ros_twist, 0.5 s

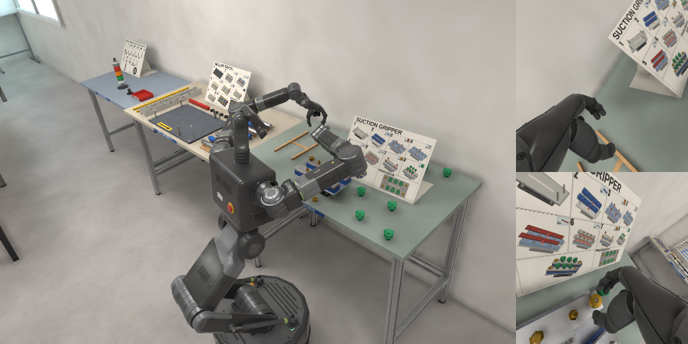R 513 -73 969, 1 1 -100, 72 -69 0, 35, tips 12 22 123, 25 70 125, 7 75 125, -10 42 58, -22 42 53. L 617 264 1043, 0 0 -100, -94 33 0, 53, tips 15 -13 124, 23 -81 125, 7 -81 125, -10 -40 66, -21 -39 59. Base. Camera -576 -1288 2066, 39 74 -55, 85 -52 -11

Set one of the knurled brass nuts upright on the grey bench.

right_twist: {linear: {x: -0.109, y: 0.063, z: 0.041}, angular: {x: 0.01, y: 0.01, z: 1.10}}
right_gripper: {position: 0.046}
right_thumb: {thumb_x: 0.002, thumb_y: -0.001, thumb_z: 0.000}
right_index: {index_x: -0.001, index_y: 0.001, index_z: 0.000}
right_middle: {middle_x: 0.000, middle_y: -0.002, middle_z: 0.000}
right_ring: {ring_x: 0.000, ring_y: -0.002, ring_z: 0.010}
right_little: {little_x: 0.000, little_y: -0.003, little_z: 0.006}
left_twist: {linear: {x: 0.000, y: 0.000, z: 0.000}, angular: {x: 0.00, y: 0.00, z: 0.00}}
left_gripper: {position: 0.053}
left_thumb: {thumb_x: 0.000, thumb_y: 0.000, thumb_z: 0.000}
left_index: {index_x: 0.000, index_y: 0.000, index_z: 0.000}
left_middle: {middle_x: 0.000, middle_y: 0.000, middle_z: 0.000}
left_ring: {ring_x: 0.000, ring_y: 0.000, ring_z: 0.000}
left_little: {little_x: 0.000, little_y: 0.000, little_z: 0.000}
cmd_vel: {linear: {x: 0.000, y: 0.000}, angular: {z: 0.000}}
